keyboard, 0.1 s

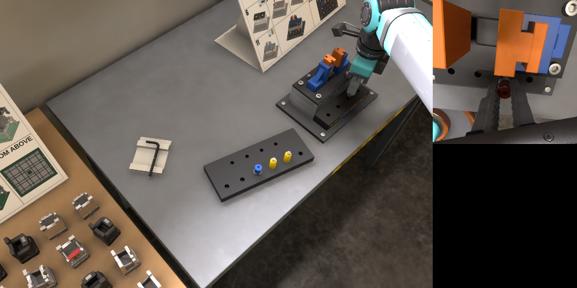R 346 740 650, 0 100 0, 47 0 88, 15. Camera 823, 0 84 54, 100 0 0

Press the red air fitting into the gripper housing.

> f2 x15
